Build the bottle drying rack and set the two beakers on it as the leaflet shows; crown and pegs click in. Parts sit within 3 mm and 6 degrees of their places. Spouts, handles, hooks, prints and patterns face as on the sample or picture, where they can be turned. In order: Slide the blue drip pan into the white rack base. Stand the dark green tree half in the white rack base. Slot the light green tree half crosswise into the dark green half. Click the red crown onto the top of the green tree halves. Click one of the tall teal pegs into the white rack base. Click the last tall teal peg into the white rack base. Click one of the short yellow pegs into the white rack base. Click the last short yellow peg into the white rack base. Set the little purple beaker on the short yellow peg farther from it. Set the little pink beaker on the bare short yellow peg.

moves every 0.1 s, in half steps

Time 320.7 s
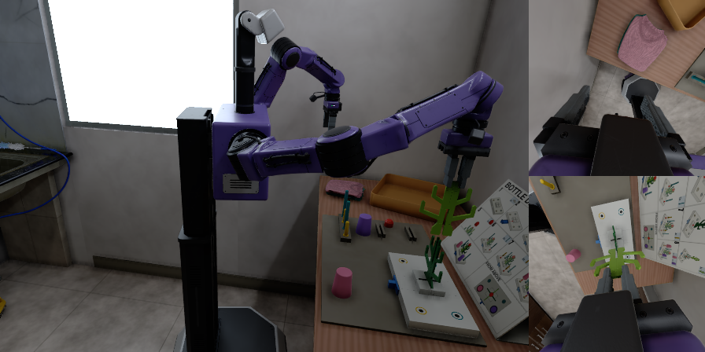C521 R615577440500600500599500484019e539550416 L574590631500600500504500400094e517508575

hold
hold
R500522500
R498544501
R498562501
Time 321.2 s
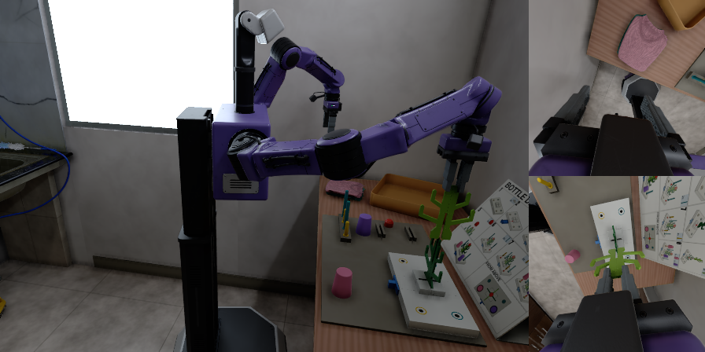C521 R615581440500600500599500484019e539551416 L574590631500600500504500400094e517508575

R500568500
R500568500
R500562500
R498554501e501530490
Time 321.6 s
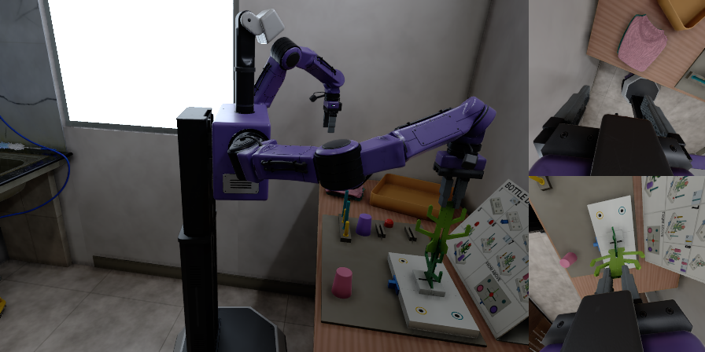C521 R615591439500600500599500484019e538556413 L574590631500600500504500400094e517508575

R498544501
R500532500
R500522500
R500516500
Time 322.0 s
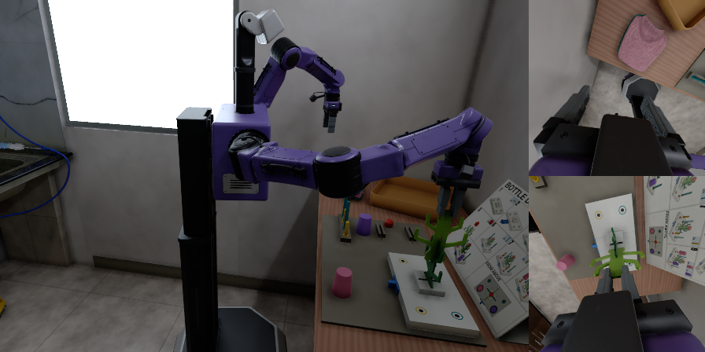C521 R615596440500600500599500484019e538560412 L574590631500600500504500400094e517508575

R498512501
R500510500
R500508500
R500508500
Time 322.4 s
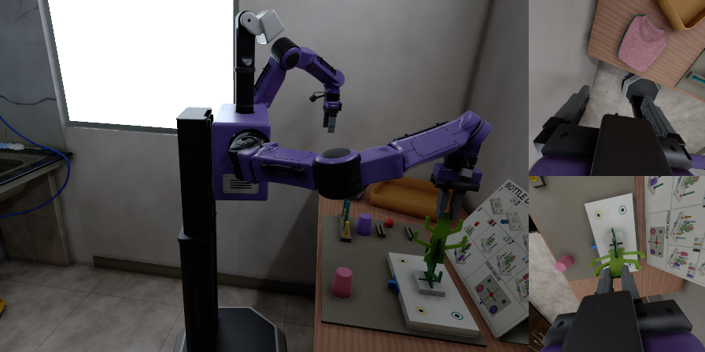C521 R615598440500600500599500484019e538560412 L574590631500600500504500400094e517508575

R500508500
hold
R498504501
hold
